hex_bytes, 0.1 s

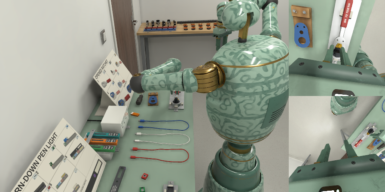R 404 555 1400, 0 100 0, -80 0 -60, 46. L 122 795 1331, 4 97 23, 99 0 -16, 22. Base. Camera 875, -4 52 85, 100 8 0

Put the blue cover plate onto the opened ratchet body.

80080080080080080095B7FC6E47F280D77F7CDCDE800800800
